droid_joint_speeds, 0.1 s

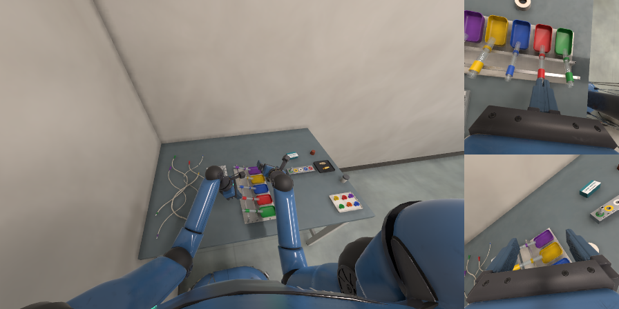R joints 8 -5 120 0 -61 -160, 568 -281 1001, 81 -11 -58, -32 -91 -28, 94. L joints -29 17 93 27 -97 122, 463 -106 927, -6 -47 -88, -100 7 3, 2. Torso joints 726. Base. Camera 108 -13 1650, 66 -11 -74, -16 -99 0

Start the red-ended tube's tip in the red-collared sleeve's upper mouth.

[0.00, 0.00, 0.00, 0.00, 0.00, 0.00, 0.00, -0.06, 0.05, -0.07, -0.06, 0.01, 0.04, 0.55, 0.000, 0.000, 0.000, 0.00]
